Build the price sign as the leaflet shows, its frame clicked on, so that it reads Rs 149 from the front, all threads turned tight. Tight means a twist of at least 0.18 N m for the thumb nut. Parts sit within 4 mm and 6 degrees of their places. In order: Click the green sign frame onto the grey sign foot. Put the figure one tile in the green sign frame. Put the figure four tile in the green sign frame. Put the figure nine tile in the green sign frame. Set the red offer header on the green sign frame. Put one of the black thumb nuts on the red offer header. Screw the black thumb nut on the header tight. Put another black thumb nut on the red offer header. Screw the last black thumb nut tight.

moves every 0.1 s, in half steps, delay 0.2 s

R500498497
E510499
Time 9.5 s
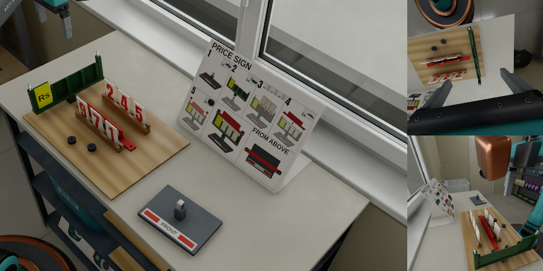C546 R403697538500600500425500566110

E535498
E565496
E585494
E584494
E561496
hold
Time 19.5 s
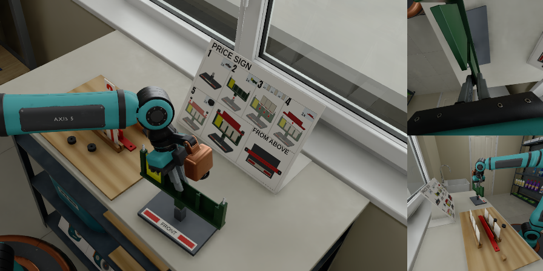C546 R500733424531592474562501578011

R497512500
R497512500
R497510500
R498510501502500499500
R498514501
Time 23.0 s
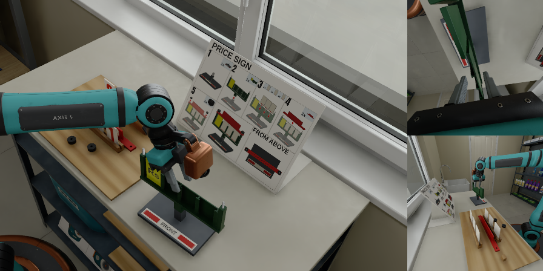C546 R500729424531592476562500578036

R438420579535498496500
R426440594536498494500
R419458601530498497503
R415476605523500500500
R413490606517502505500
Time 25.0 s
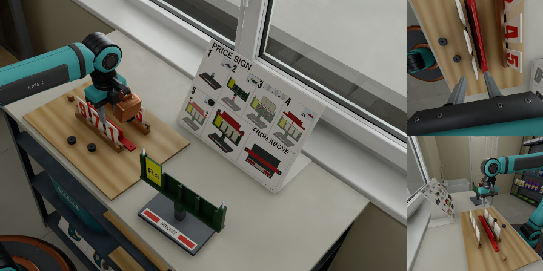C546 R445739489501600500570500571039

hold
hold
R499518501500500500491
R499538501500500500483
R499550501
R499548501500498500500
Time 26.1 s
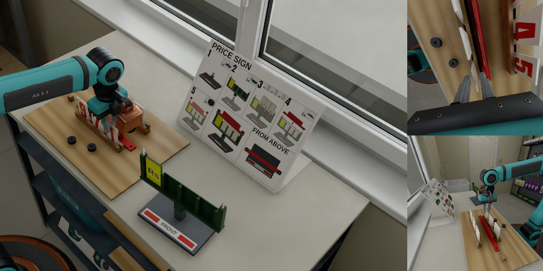C546 R445750490500600500569500572022

hold
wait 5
R497498500
hold
hold
hold
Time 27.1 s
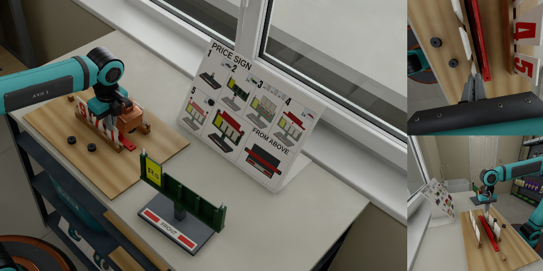C546 R445750490500600500569500572003

R497474497
R499448499
R500422497500500497500
R506414492503500494500
R522408474509498486500
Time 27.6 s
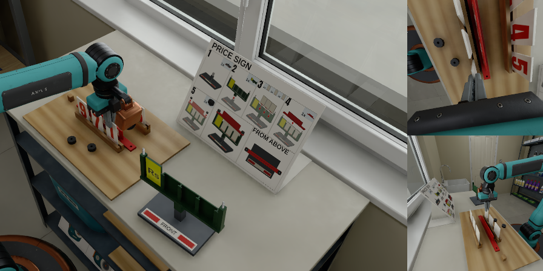C546 R445745490500600500569500572003

R539406454515496478500
R557410435516496471500
R567416426517496468500
R573426417510498475500
R572432410501498483500
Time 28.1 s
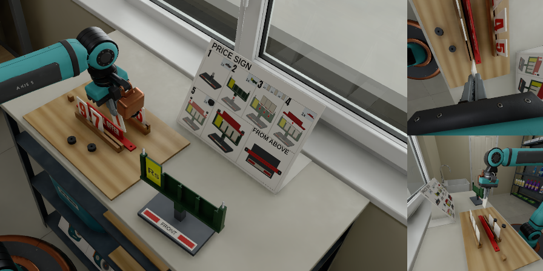C546 R453726482513599508567485573003

R573440405494498490500
R574444403491496492500
R574448402490496495500
R575450400490498495500
R575454399487498503500
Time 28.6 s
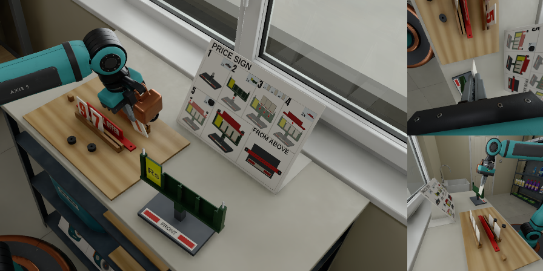C546 R469712463523597509563478575003

R573458396483498511500
R572466395481498521500
R568474396480498524500
R558498412483498521500
R543524435488498514500
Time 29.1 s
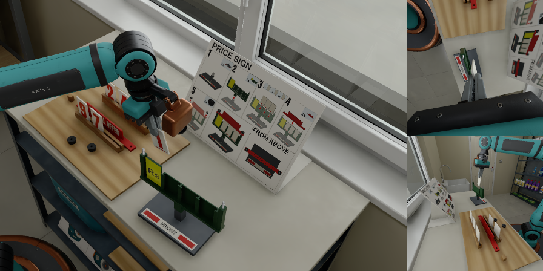C546 R485703441516599500562490578003

R523546461
R508554484
R499540496
hold
hold
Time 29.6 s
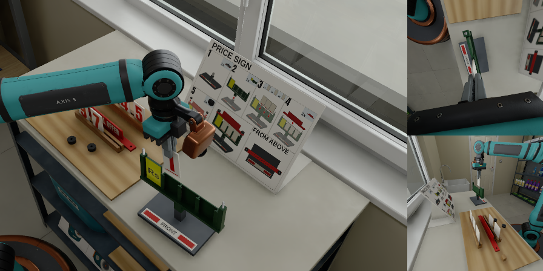C546 R492710430508599494562500579003

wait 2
R497496500
R496494501
R496494501498500501500
R496500501
R497506500
R496510501
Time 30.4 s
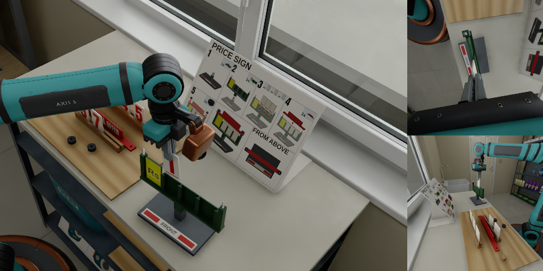C546 R492711430508599494562500579003

R496508501
R496506501501500502500
R497504500504500505500
R500504497505500506500
R502504496506500508500
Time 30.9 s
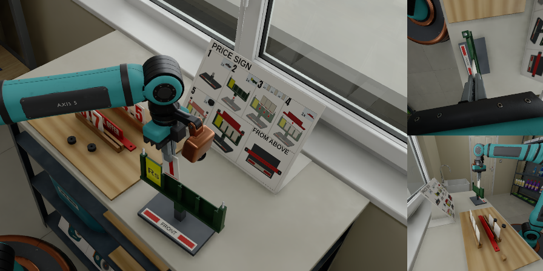C546 R492713431507599493562501579003

R503506495506500508500
R503506495507500509500
R503504495506500508500
R500502497
hold
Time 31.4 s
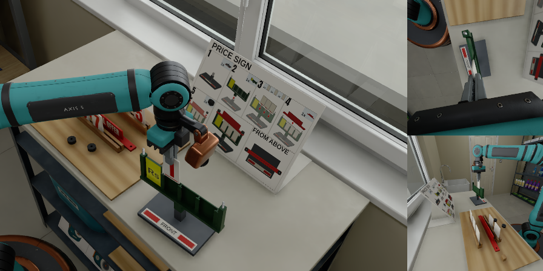C546 R493714430502600498562501579003

hold
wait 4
R496498501
hold
hold
R496522501
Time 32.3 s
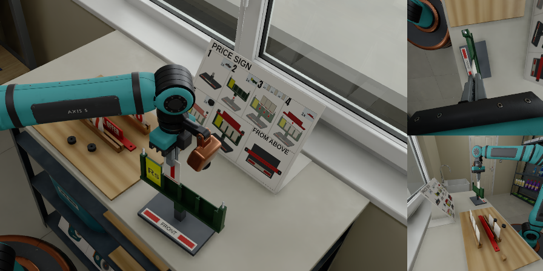C546 R493715429500600499562501579003

R496544501
R496560501
R496556501
R496544501
R496530501503500500517
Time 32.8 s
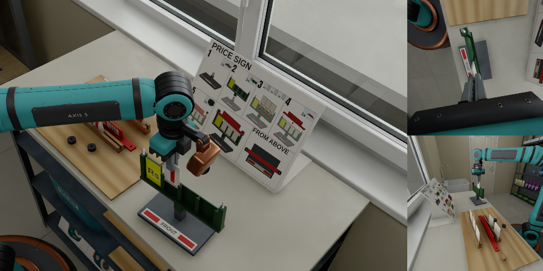C546 R493721429500600499562501579003

R496516501
hold
hold
R497498500
hold
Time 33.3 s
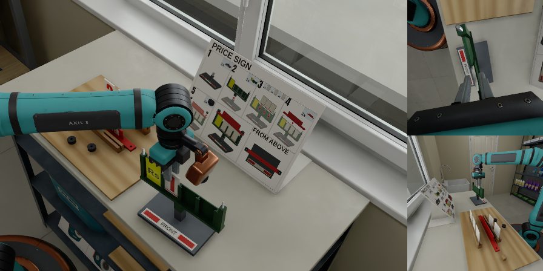C546 R493728430500600500562500579020

hold
R497498500500500500516
hold
hold
hold
R497480500
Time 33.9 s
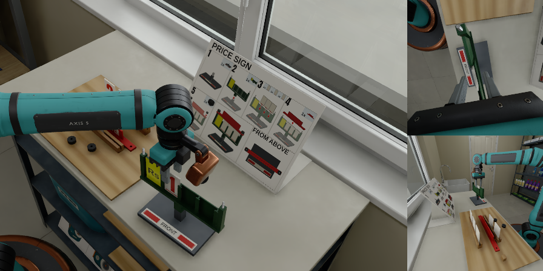C546 R493728429500600500562500579036

R497452500
R491432515501500494500
R481428543502502486500
R470444572506502475500
R465464591508504465500
R465480597513504459500
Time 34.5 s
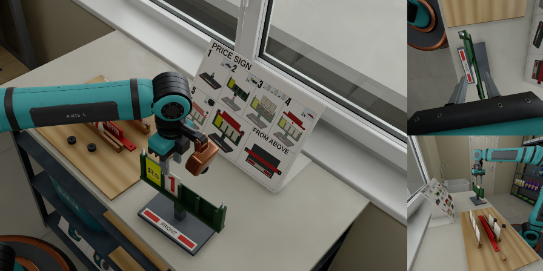C546 R492719432503600500562498578036

R465490597519502457500
R462496600521502463503
R456500609520502474500
R450502618517502486500
R446506625516500495500
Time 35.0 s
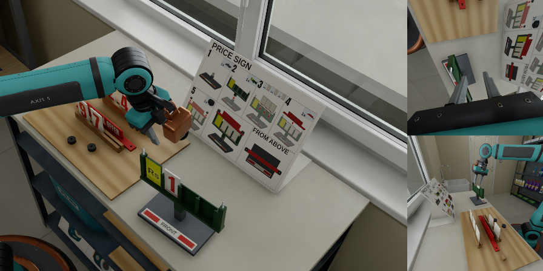C546 R485714452530595509560474576036

R440510627514500502504
R439514628514500504500
R440516629513502507500
R439520628512502508500
R440524621507502515500
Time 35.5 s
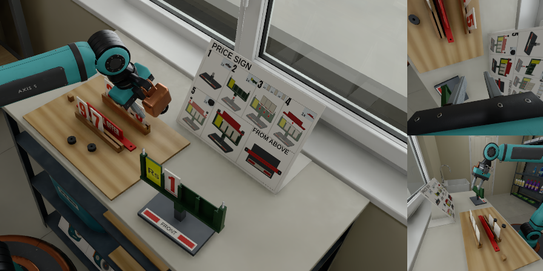C546 R474716479535592519559463572040

R441528615498500523500
R444530603487500530500
R446532592478502536500
R448540586474502537500
R449552580470502536500
